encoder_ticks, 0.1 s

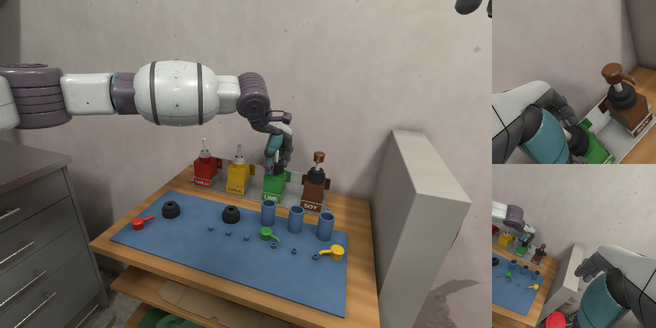R joints 130 70 -52 122 -88 108 -130, 520 -329 509, 0 0 -100, 100 0 0, 119, tips 21 -14 152, 30 130 154, 6 130 155. L joints 114 19 -90 72 60 -64 52, 935 -34 118, -1 -1 -100, -99 14 1, 57, tips 22 -19 153, 30 -96 155, 6 -97 155. Torso joints 451. Camera 255 -270 472, 80 40 -44, 46 -89 2
3533,2842,1451,3436,1049,3274,570,119,21,-14,152,30,130,154,6,130,155,3340,2266,1022,2869,2736,1325,2640,57,22,-19,153,30,-96,155,6,-97,155,451

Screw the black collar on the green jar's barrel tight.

3533,2842,1452,3435,1049,3274,570,119,21,-14,152,30,130,154,6,130,155,3352,2212,1001,2842,2662,1174,2907,57,22,-20,153,30,-96,155,6,-97,155,451
